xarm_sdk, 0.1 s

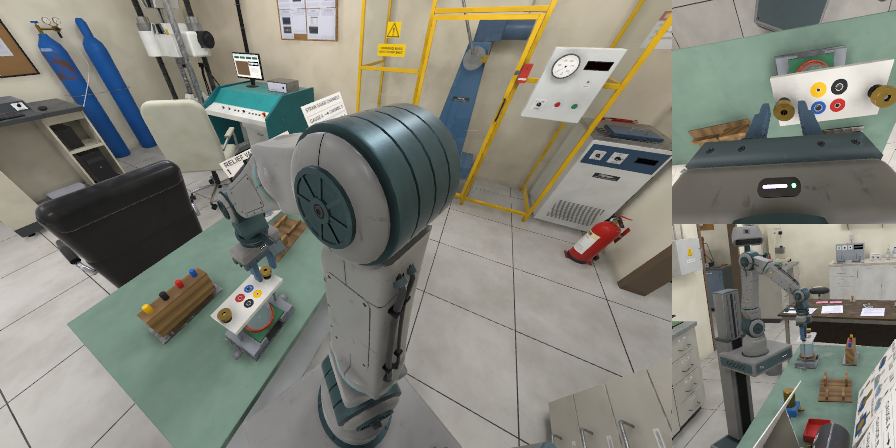R 396 40 1041, 0 0 -100, -37 93 0, 40. Base. Camera -8 101 1528, 61 -44 -66, -59 -81 0
arm.set_servo_cartesian([396.2, 39.8, 1041.2, -179.9, -0.1, -158.6])
arm.set_gripper_position(307)
base.move(0.0, 0.0, 0.0)

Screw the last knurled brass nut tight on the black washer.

arm.set_servo_cartesian([395.9, 39.5, 1041.7, -179.9, -0.1, -154.8])
base.move(0.0, 0.1, 0.0)
